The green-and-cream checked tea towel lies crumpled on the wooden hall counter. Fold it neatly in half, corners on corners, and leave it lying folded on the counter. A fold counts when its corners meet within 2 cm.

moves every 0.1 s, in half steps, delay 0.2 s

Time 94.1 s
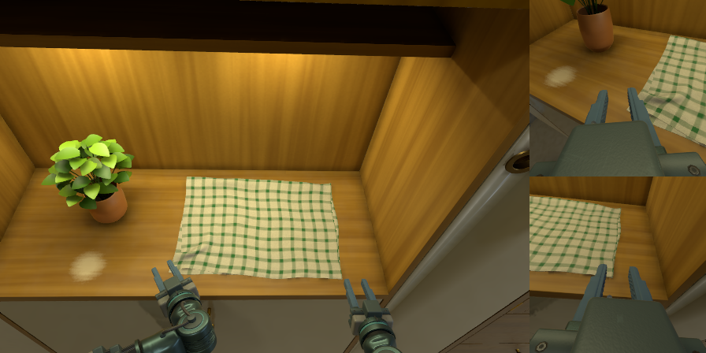C551 R563712344499546589600500501030e544683272 L448712352454546576586500552027e454683292

hold
hold
hold
hold
hold
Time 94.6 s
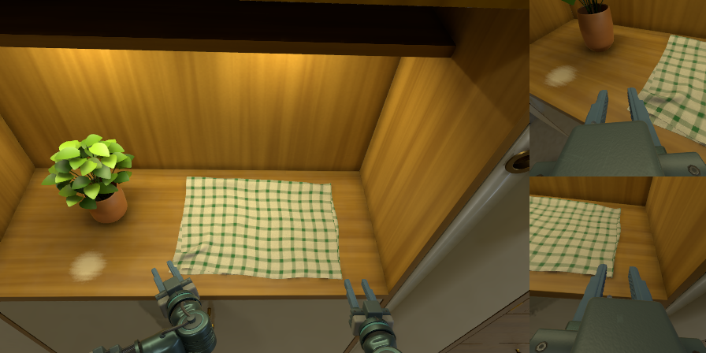C551 R563712344499546589600500501030e544683272 L448712351454546576586500552027e453683292

hold
hold
hold
hold
hold
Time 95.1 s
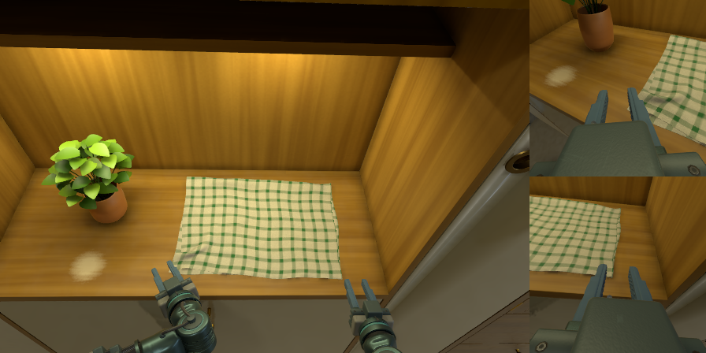C551 R563712344499546589600500501030e544683272 L448712351454546576586500552027e453683292

done
